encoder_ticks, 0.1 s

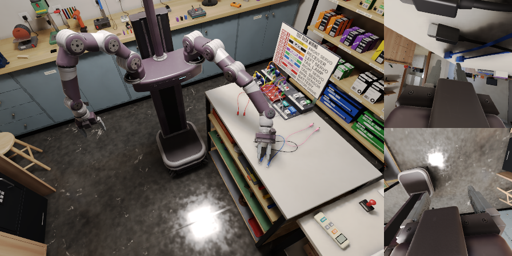R joints 60 29 24 106 0 22 -60, 238 -499 120, 0 0 -100, 0 -100 0, 94. L joints 21 86 15 28 74 41 73, 716 290 41, 67 -41 -62, 52 85 -1, 34. Torso joints 771. Base. Camera 1115 -183 978, -61 17 -78, 36 93 -8
2734,2377,2316,3250,2049,2298,1361,94,2287,3025,2221,2362,2886,2511,2876,34,771,0,0,2048

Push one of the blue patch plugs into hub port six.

2734,2377,2316,3250,2049,2298,1361,94,2287,3027,2225,2360,2891,2510,2869,30,771,0,0,2048
